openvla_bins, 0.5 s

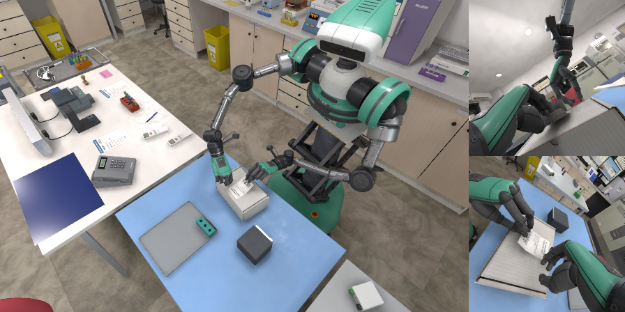R -38 106 1189, -1 61 79, 40 73 -56, 14, tips 15 33 124, 24 66 127, 6 60 125, -10 40 66, -22 39 60. L 67 106 1179, -70 71 10, 43 31 85, 0, tips 14 -41 124, 23 -52 124, 4 -52 125, -10 -43 56, -22 -42 51. Base. Camera 1070, -2 -66 -75

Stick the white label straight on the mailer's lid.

150 157 118 128 128 128 33 128 128 128 128 126 128 129 128 128 128 128 128 128 128 128 128 128 128 128 128 128 0 128 128 128 128 128 128 128 128 128 128 128 128 128 128 128 128 128 128
